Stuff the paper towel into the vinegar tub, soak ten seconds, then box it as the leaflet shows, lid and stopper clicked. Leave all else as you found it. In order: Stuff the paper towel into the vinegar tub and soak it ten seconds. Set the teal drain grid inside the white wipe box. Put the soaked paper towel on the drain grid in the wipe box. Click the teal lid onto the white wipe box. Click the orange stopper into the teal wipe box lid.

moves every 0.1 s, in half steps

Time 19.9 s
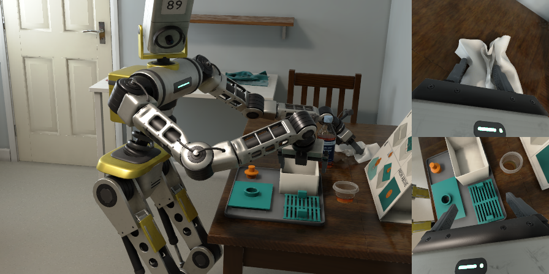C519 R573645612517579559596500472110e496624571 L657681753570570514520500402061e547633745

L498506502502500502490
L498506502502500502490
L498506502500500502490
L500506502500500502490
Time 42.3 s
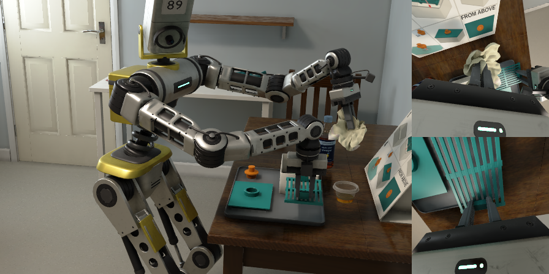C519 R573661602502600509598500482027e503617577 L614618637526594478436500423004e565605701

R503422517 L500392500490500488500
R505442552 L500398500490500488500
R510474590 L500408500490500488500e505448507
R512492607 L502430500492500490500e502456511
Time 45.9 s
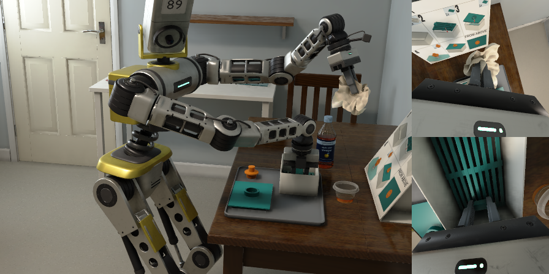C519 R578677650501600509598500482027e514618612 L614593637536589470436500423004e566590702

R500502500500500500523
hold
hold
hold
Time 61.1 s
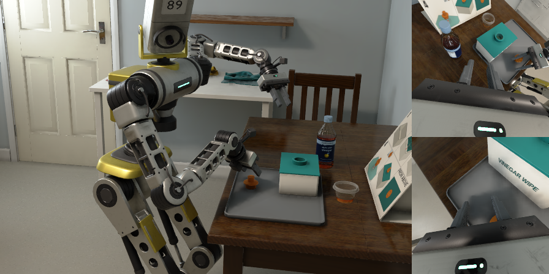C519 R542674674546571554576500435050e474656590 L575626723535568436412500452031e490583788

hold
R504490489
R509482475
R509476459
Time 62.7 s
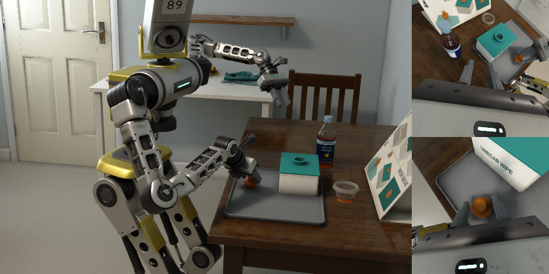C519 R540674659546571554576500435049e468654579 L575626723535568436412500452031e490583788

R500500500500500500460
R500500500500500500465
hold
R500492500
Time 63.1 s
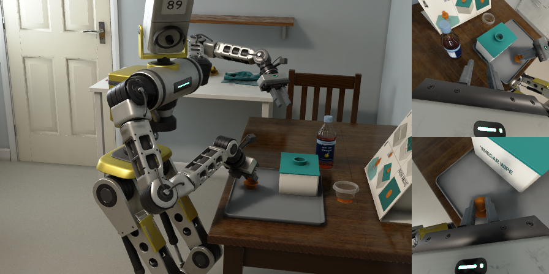C519 R540674659546571554576500435022e468654579 L575626723535568436412500452031e490583788

R500478500
R500456500
R500434500
R502416502
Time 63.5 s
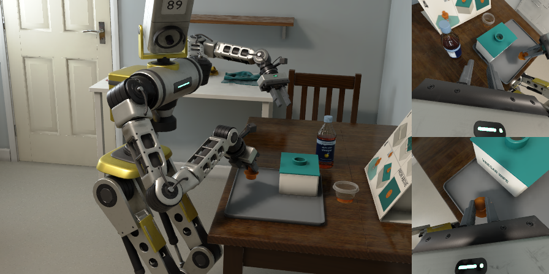C519 R540662659546571554576500435022e472652578 L574626723535568436412500452031e490583788

R504406501
R523414505
R555436511
R580464517
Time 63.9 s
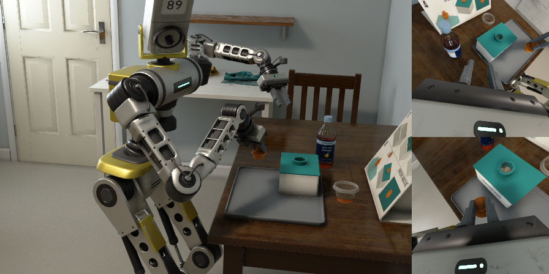C519 R548646661545571554577500436022e485645581 L574626723535568436412500452031e490583788

R594486520
R598496520
R600500519
R596500518
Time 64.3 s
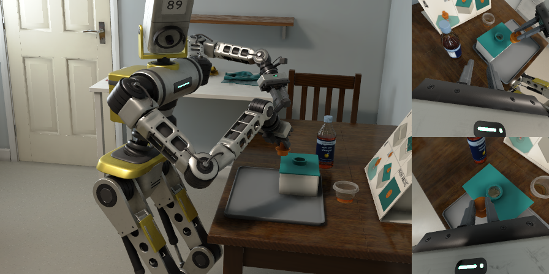C519 R569645665545571554577501436022e497638589 L575626723535568436412500452031e490583788

R590502517
R571508513
R543518507
R520520502
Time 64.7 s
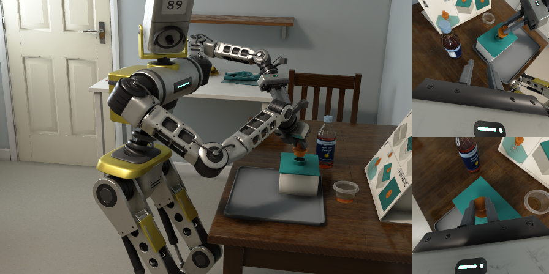C519 R582647668545571554576500436022e504633596 L575626723535568436412500452031e490583788

hold
R500504500
hold
hold
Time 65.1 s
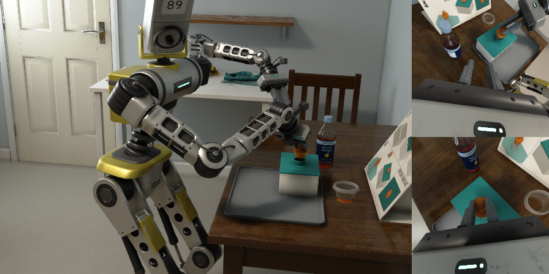C519 R582648668546571554576500435022e504633596 L575626723535568436412500452031e490583788

hold
R498508498e495510505
R496516497
R498520500
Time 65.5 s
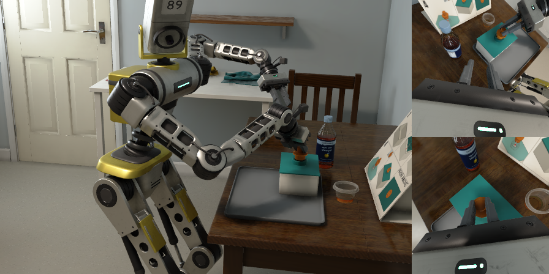C519 R582651667546571554576500435022e503635597 L575626723535568436412500452031e490583788

R500520500
R500522500
R500520500
R500514500
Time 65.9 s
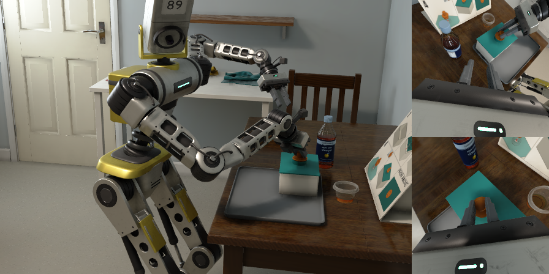C519 R582655667546571554576500435022e501637597 L575626723535568436412500452031e490583788

hold
hold
R500514498
R500524498
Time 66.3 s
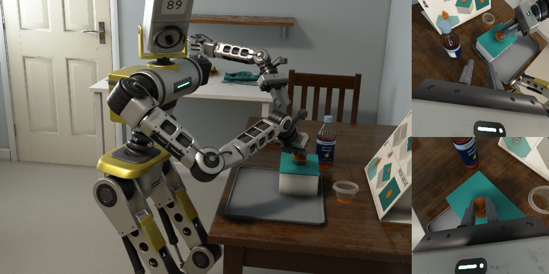C519 R582655667546570555576500436022e501637597 L574626723535568436412500452031e490583788

R500532498
R500540498
R500546498
R500548500
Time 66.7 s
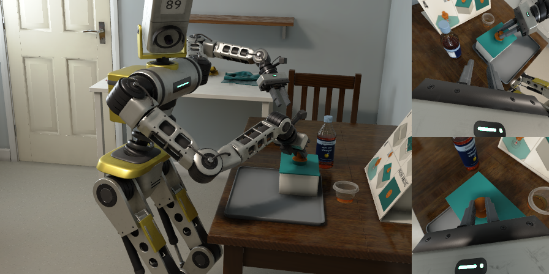C519 R582655667548568556576500436022e500638597 L574626723535568436412500452031e490583788

R498550500
R498548500
R498536498
R498522500
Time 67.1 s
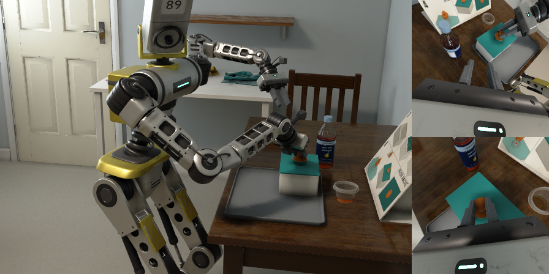C519 R582655667548568556576499436022e500638596 L574626723535568436412500452031e490583788

R498508500
R500496500
R500488500
R500482500
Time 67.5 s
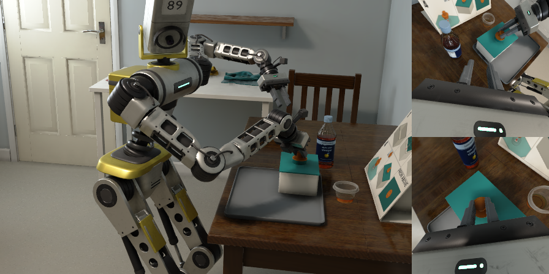C519 R582654667545571554576500435022e502637597 L575626723535568436412500452031e490583788

R500484500
hold
hold
hold
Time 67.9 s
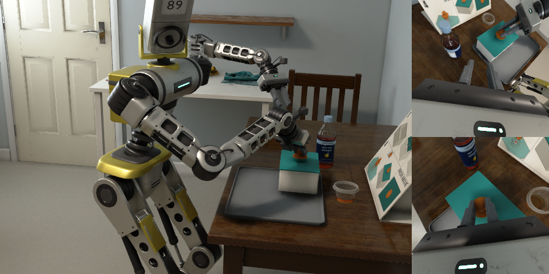C519 R582653667546571554576500435022e502636597 L575626723535568436412500452031e490583788

hold
R500504500
R500508500
R498512500
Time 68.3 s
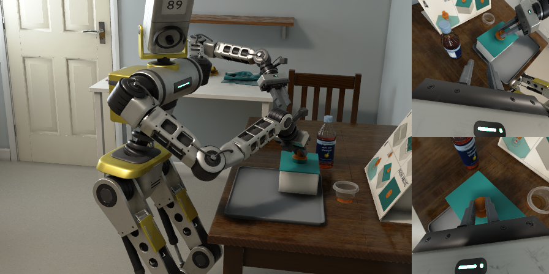C519 R582654667546571554576500435022e502636597 L575626723535568436412500452031e490583788

R498510500
R500506500
R500502500
hold
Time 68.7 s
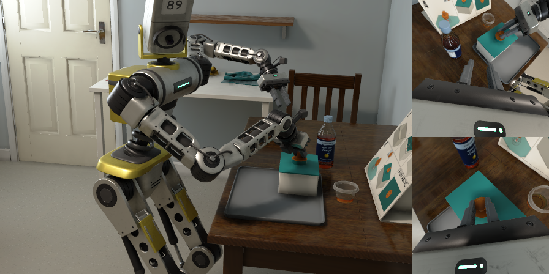C519 R582655667546570554576500435022e501637597 L574626723535568436412500452031e490583788

hold
R502502500500500500538
hold
hold
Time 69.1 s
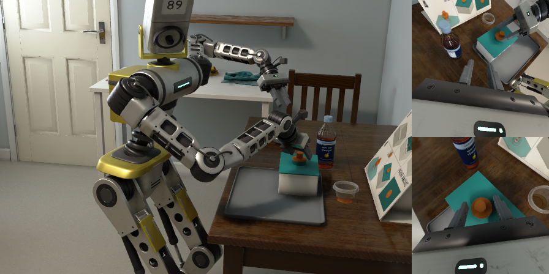C519 R582655667546570554576500435060e501637597 L575626723535568436412500452031e490583788

hold
R498490498
R496474497
R492452490
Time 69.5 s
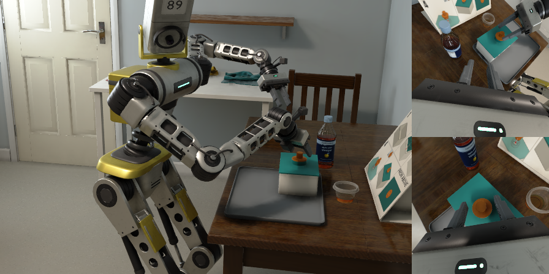C519 R582651667546570554576500435060e502636596 L575626723535568436412500452031e490583788

R482428480
R476414470e507476475
R470412465e506476473
R474426468
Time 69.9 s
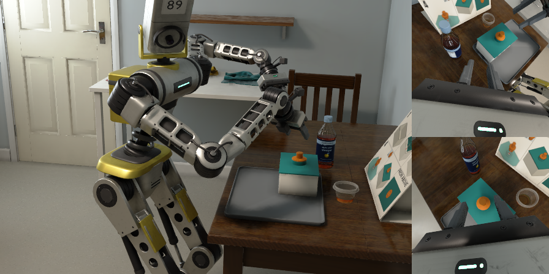C519 R576633660546570554576500435060e503631591 L574626723535568436412500452031e490583788

R481448476
R488470487
R495486495
hold
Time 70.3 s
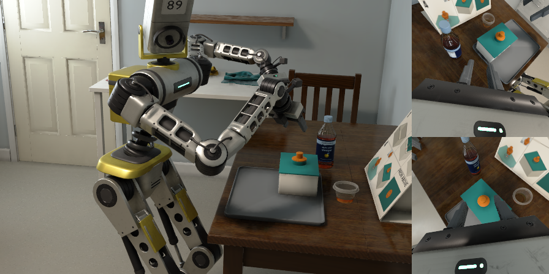C519 R574627658546570554576500435060e504628588 L575626723535568436412500452031e490583788

hold
hold
hold
hold
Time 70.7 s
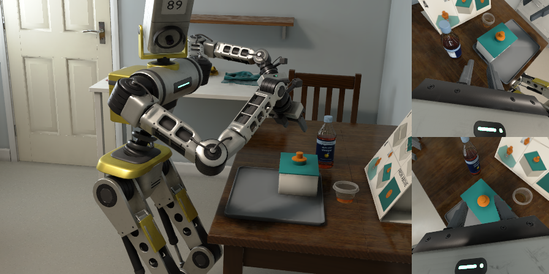C519 R574627658546570554576500435060e504628588 L575626723535568436412500452031e490583788

hold
hold
hold
hold
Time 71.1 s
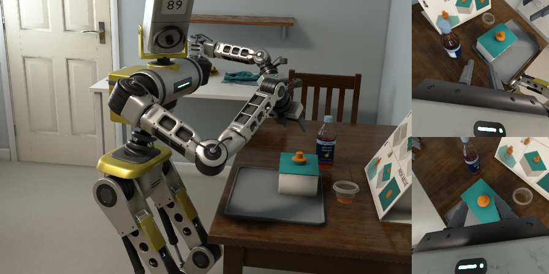C519 R574627658546570554576500435060e504628588 L574626723535568436412500452031e490583788

hold
hold
hold
hold
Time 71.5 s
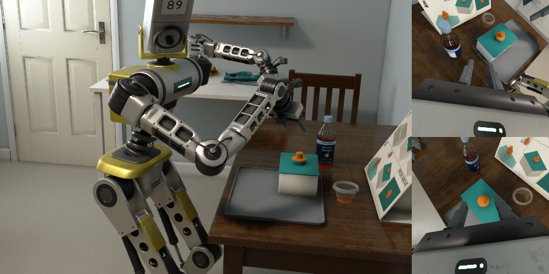C519 R574627658546570554576500435060e504628588 L575626723535568436412500452031e490583788

hold
hold
hold
hold
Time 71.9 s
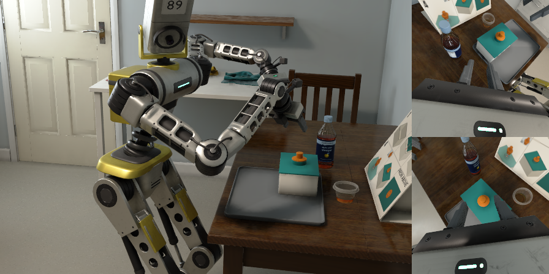C519 R574627658546570554576500435060e504628588 L575626723535568436412500452031e490583788

done
